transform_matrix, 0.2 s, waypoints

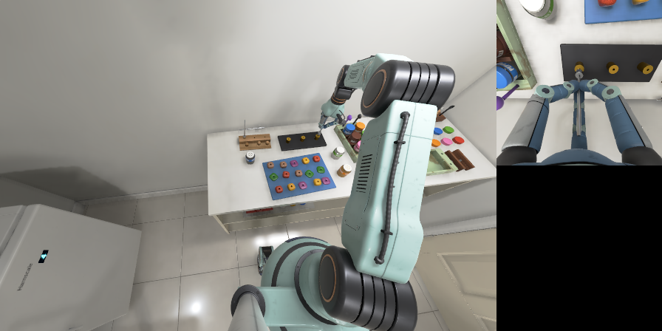R 613 -157 113, 0 0 -100, 37 93 0, 0, tips 0 -8 146, 7 4 147, -8 4 146. Base. Camera 35 211 731, 49 0 -87, 1 -100 0
matrix: -0.931 0.365 0.004 0.613 0.365 0.931 -0.002 -0.157 -0.005 0.000 -1.000 0.113; gripper: 0.000; thumb: 0.000 -0.008 0.146; index: 0.007 0.004 0.147; middle: -0.008 0.004 0.146
base: 0.000 0.000 0.000

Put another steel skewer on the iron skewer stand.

matrix: -0.931 0.365 0.005 0.612 0.365 0.931 -0.002 -0.157 -0.006 0.000 -1.000 0.108; thumb: 0.000 -0.002 0.143; index: 0.000 -0.002 0.142; middle: 0.001 -0.001 0.141
